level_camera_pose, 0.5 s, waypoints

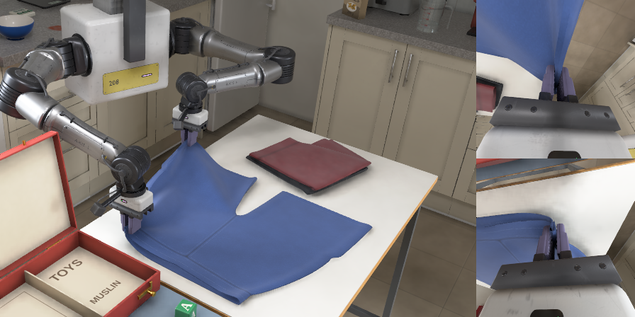R -187 919 1240, 1 100 0, -87 1 50, 9. L -75 891 1655, 0 100 0, -89 0 45, 10. Base. Camera 969, 4 50 87, 100 -8 0
R453730560501600500413501550009 L481723664500600500411500545010 B500500500

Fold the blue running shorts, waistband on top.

R445722565500600500413500550004 L475710668500600501411500546005
